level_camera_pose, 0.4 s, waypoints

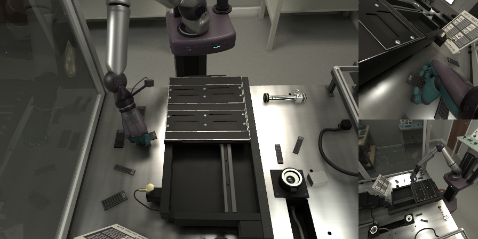R -165 859 613, 16 98 6, 32 0 -95, 19, tips 17 23 107, 17 70 108, 6 44 74, -10 40 66, -21 39 60. Base. Camera 1706, -4 78 63, 100 6 0
R459715403516598506532500405019t500500500i500500500m500500500r500500500l500500500 B500500500

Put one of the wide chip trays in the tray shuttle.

R459715403516599506532500405015t500502500i501495499m500499500r500500499l500499499
